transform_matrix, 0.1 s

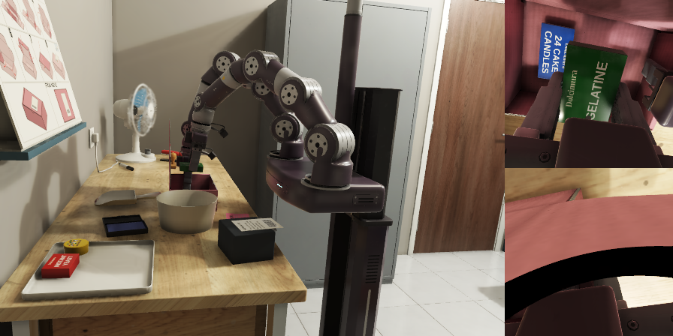R 396 -356 887, 7 0 -100, 0 -100 0, 13. L 384 -232 997, 17 -6 -98, 2 -100 7, 51. Base. Camera 478 1144 1281, -21 -96 -20, -98 21 6
right matrix: 0.998 0.001 0.068 0.396 0.001 -1.000 0.004 -0.356 0.068 -0.004 -0.998 0.887; gripper: 0.013
left matrix: 0.986 0.016 0.167 0.384 0.026 -0.998 -0.062 -0.232 0.166 0.066 -0.984 0.997; gripper: 0.051
base: 0.000 0.000 0.000

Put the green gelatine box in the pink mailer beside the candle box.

right matrix: 0.998 0.000 0.064 0.397 -0.001 -1.000 0.005 -0.356 0.064 -0.005 -0.998 0.886; gripper: 0.000
left matrix: 0.988 0.008 0.157 0.388 0.016 -0.999 -0.051 -0.259 0.156 0.053 -0.986 0.960; gripper: 0.048
